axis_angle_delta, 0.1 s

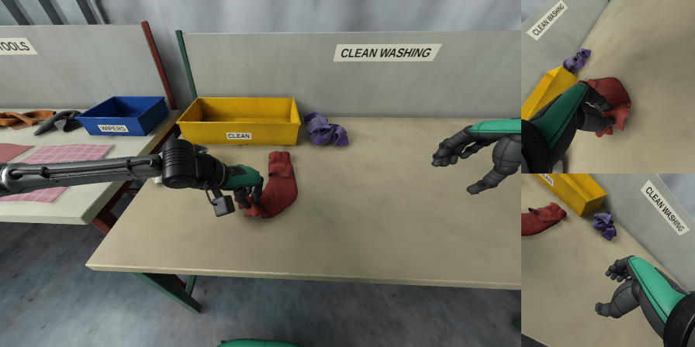R 440 -359 1001, 0 1 -100, 100 10 0, 59, tips 15 10 124, 21 84 126, 4 84 126, -12 85 122, -28 87 109. L 454 45 869, 6 -7 -100, -65 75 -9, 3, tips 14 -36 126, 22 -53 126, 3 -54 126, -13 -48 122, -28 -49 109. Base. Head 3 32. Camera 177 4 1233, 73 4 -68, 5 -100 -1

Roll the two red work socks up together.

right position: 0.0 0.0 0.0; gripper: 5.9; thumb: 0.0 0.0 0.0; index: 0.0 0.0 0.0; middle: 0.0 0.0 0.0; ring: 0.0 0.0 0.0
left position: 0.6 -0.6 2.3; rotation: -0.68 -0.73 -0.03 0.6; gripper: 0.0; thumb: 0.3 -2.4 -0.9; index: -0.2 1.3 -0.5; middle: 0.1 0.7 -0.4; ring: 0.0 0.0 0.0; little: 0.0 0.0 0.0
base: 0.0 0.0 0.0
